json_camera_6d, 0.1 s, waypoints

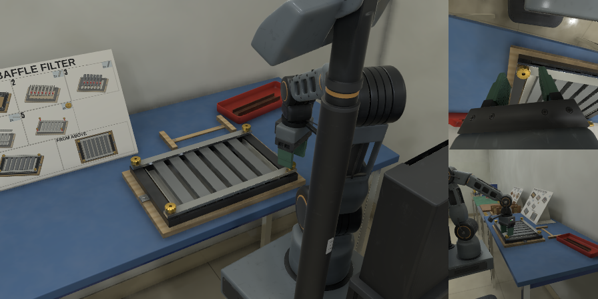R 173 17 1225, -1 83 55, -60 44 -67, 54. Base. Camera 766, 1 -83 -56
{"arm": {"position": [0.173, 0.017, 1.225], "rotation": [0.799, 0.336, -0.499, -0.601, 0.436, -0.670], "gripper": 0.054}, "base": [0.000, 0.000, 0.000]}

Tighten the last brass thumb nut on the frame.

{"arm": {"position": [0.173, -0.032, 1.193], "rotation": [0.903, 0.242, -0.355, -0.430, 0.496, -0.755], "gripper": 0.094}, "base": [0.000, 0.000, 0.000]}
